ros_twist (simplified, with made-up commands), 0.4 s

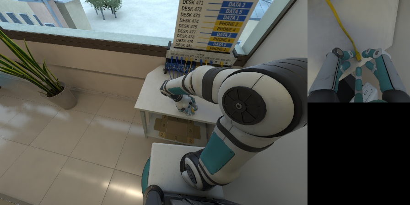R 402 -19 36, 1 -69 -72, -90 -33 30, 38, tips 0 -27 147, 26 -9 146, 16 22 147, -16 22 147, -31 -10 148. Base. Camera 14 194 616, 58 5 -81, 9 -100 0

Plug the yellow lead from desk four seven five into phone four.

twist: {linear: {x: 0.001, y: -0.001, z: 0.079}, angular: {x: 0.00, y: 0.00, z: 0.00}}
gripper: {position: 0.039}
thumb: {thumb_x: 0.000, thumb_y: 0.000, thumb_z: 0.000}
index: {index_x: 0.000, index_y: 0.000, index_z: 0.000}
middle: {middle_x: 0.000, middle_y: 0.000, middle_z: 0.000}
ring: {ring_x: 0.000, ring_y: 0.000, ring_z: 0.000}
little: {little_x: 0.015, little_y: 0.006, little_z: -0.004}
cmd_vel: {linear: {x: 0.000, y: 0.000}, angular: {z: 0.000}}
